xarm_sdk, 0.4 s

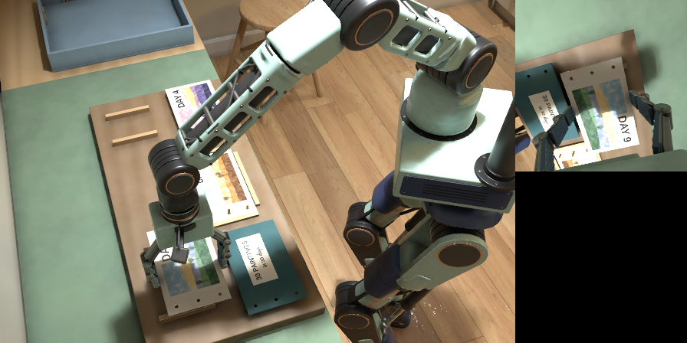R 451 377 75, 0 0 -100, 86 50 0, 114. Camera 204 962 1052, 13 -65 -75, -98 -20 0
arm.set_servo_cartesian([451.4, 377.5, 75.5, 179.9, -0.3, 120.3])
arm.set_gripper_position(703)

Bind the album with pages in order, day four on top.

arm.set_servo_cartesian([451.3, 271.6, 76.7, 180.1, -0.2, 120.2])
arm.set_gripper_position(686)
